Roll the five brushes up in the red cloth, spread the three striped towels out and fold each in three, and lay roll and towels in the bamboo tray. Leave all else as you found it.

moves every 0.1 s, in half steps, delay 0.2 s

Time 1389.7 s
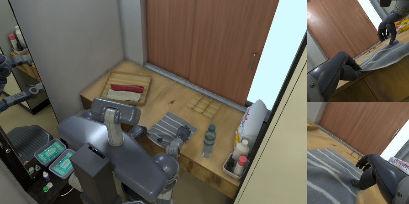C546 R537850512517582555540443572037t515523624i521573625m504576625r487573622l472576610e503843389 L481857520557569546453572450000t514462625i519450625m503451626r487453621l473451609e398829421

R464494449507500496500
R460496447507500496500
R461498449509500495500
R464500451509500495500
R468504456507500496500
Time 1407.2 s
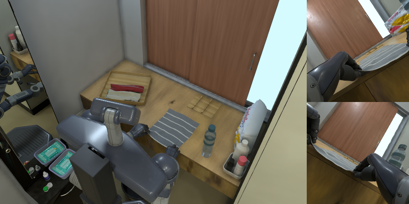C546 R523860491531560573531421552000t515540626i522552626m504553627r487550623l472549609e497836363 L484856523557569546453572450000t514462626i519450625m503451626r487453621l473451609e397832426

Rt503532488i498485494m500492496
Rt504535486i498483493m501491496
Rm501491495
hold
hold
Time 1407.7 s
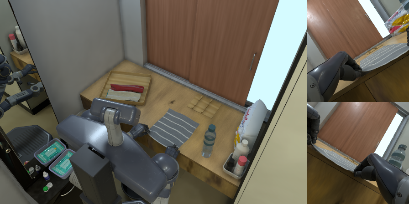C546 R523859491531560573531421552000t513543626i520552626m504553627r487549622l472549609e497836363 L484856523557569546453572450000t514462626i519450625m503451626r487453621l473451609e397832426

hold
R499486496493500504500 L496486493499500501500e468494513
R497466494485500508500 L491472487496502504500e435486532
R497458497487500509500 L491470487496502504500e433484539
R496466498488500508500e443488508 L493468490e465488518
R497468497491500505500e453490510 L496470493499500501500e509496481
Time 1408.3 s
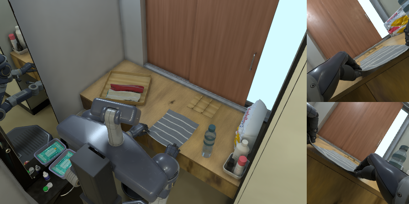C546 R522854490528568568535427558000t513543625i519552626m504552626r488547622l472549609e488834363 L482852521555571544451570448000t514462625i519450625m503451626r487453621l473451609e387829432

R499462496493500504500e478496506 L496470493496500504500e548504454
R500460494493500504500e517506498 L498468491493502507500
R497462494491498505500e543510496 L496466493491502508500
R496464496490498507500 L496462493491500508500
R495462494490500507500 L495460494493500507500
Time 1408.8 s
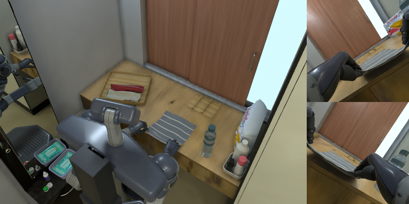C546 R522844489524574563539433564000t513543625i519552626m504552626r488547622l472549609e486834364 L481843519552575540447565446000t514462625i519450625m503451626r487453621l473451609e397830423

R495460494488500505500 L495462494493500507500
R495460494488500505500 L497460494491500508500
R496458496490500507500 L497458494491500508500
R497458497491500505500 L496460496491500508500
R499458499491500505500 L497460497494500508500
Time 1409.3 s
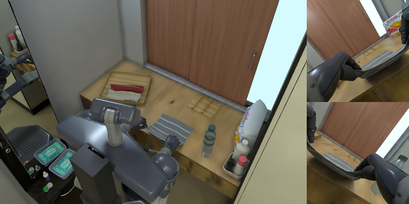C546 R520834488520581555542442570000t513543625i519553626m504553626r488547622l472549609e495837369 L480832517546582534443557440000t514462625i519450625m503451626r487453621l473451609e406832423

R499458499491500505500 L499458499494502508500
R499456499491500505500 L500456500493502507500
R500456500491500505500 L501456499493500507500
R501458499491500505500 L501456499493500507500
R500458497491500505500 L499456499493500507500
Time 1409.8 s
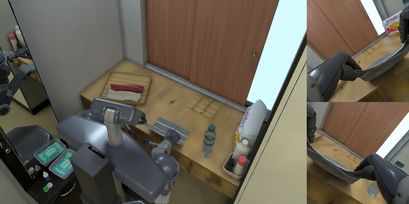C546 R520823487516586549545450574000t513544625i519553626m504553626r488547622l472549609e500841379 L480822517541587528440549437000t514462625i519450625m503451626r487453621l473451609e411838433

R499456499490500504500 L499458499493500507500
R499456499490500504500 L500458497493500507500
R501456499491500505500 L500456497493500507500
R500468497493500504500 L499468499494500505500
L500486497
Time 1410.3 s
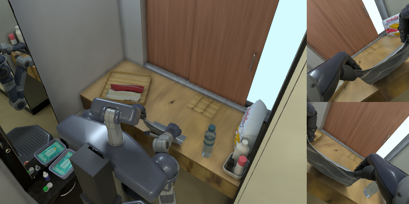C546 R520811487511591541547459578000t513544625i519553626m504553626r488547622l472549609e513842407 L480810517535591522437540433000t514462625i519450625m503451626r487453621l473451609e423843464

R499496496
hold
hold
R500500500
hold
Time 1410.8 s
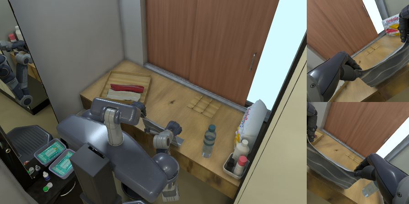C546 R520809487511591539547461579000t513544625i519553626m504553626r488547622l472549609e515841411 L480808517534592521437539433000t514462625i519450625m503451626r487453621l473451609e425842469

R500500500
L499500499
hold
hold
hold
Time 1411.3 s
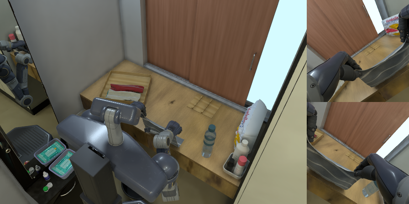C546 R520809487511591539547461579000t513544625i519553626m504553626r488547622l472549609e515841411 L480808517534592520436539433000t514462625i519450625m503451626r487453621l473451609e425842469

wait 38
R500488497 L500492497
R500476497 L500488497
R500482500 L500492500
R501496501 L501500501
R503514503499500501500 L503516503500500503500
R505526506497500503500 L505530506498500504500
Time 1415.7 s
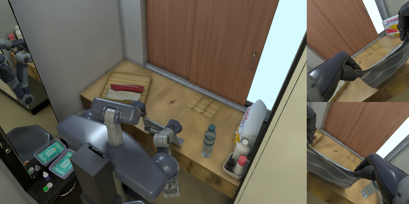C546 R520806487511591539547460579000t513544625i519553626m504553626r488547622l472549609e517839415 L480807517534592521436539433000t514462625i519450625m503451626r487453621l473451609e426842471

R509524510 L508526509497500503500
R512516513499500501500 L511514512
R511510515499500501500 L511510515499500501500
R511508515499500501500 L511510515
R512510516497500500500 L512510516499500501500
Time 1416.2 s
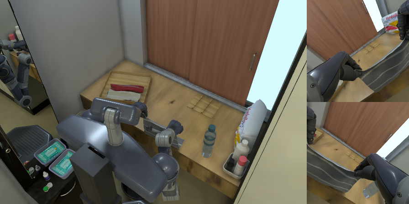C546 R522811491509592537548463580000t513544625i519553626m504553626r488547622l472549609e516840411 L482812520532593519436536432000t514462625i519450625m503451626r487453621l473451609e424842468

R512514516496500501500 L513514515497500503500
R513516518497500503500t505530487 L515516516497500503500
R513516518497500503500 L513516518497500503500
R515516516497500503500 L513516518497500503500
R512516516497500503500 L512516516497500503500
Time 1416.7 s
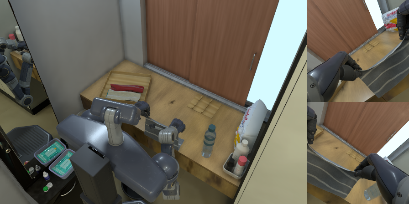C546 R526815496507594534548466581000t513544625i519553626m504553626r488547622l472549609e517840412 L486817525530594516435532431000t514462625i519450625m503451626r487453621l473451609e425842470

R512518516496500501500 L512516516498500504500
R513518518496500501500 L513518518498500504500
R513518518497500503500 L515520516497500503500
R513518515497500503500 L513520515497500503500
R513518515497500503500 L512518516497500503500
